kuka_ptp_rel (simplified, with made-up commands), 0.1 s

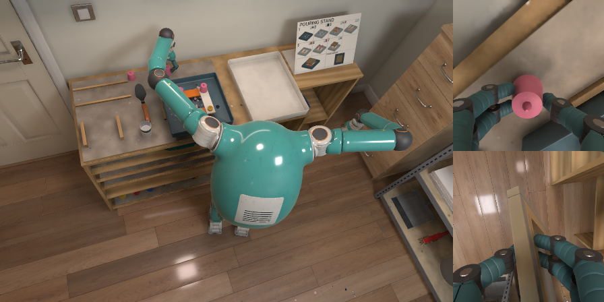R joints 106 118 -123 114 93 -51 -3, 302 -528 -14, 1 0 -100, 96 27 1, 8, tips 0 -13 144, 12 13 145, -12 11 146. L joints 92 70 -74 55 -84 84 -105, 600 463 65, -1 0 -100, -35 -93 0, 29, tips 0 23 145, 12 -24 146, -12 -22 146. Torso joints 423. Base. Camera -609 282 1476, 46 -10 -88, 3 -99 13

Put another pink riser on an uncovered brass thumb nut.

R: GRIP(0.4)
L: PTP_REL {A1 1.30, A2 2.22, A3 0.57, A4 4.96, A5 0.25, A6 1.73, A7 3.27}
L: GRIP(13.7)
L: SET_index({index_x 0.0, index_y 1.0, index_z 0.0})
L: SET_middle({middle_x 0.0, middle_y 0.9, middle_z -0.5})
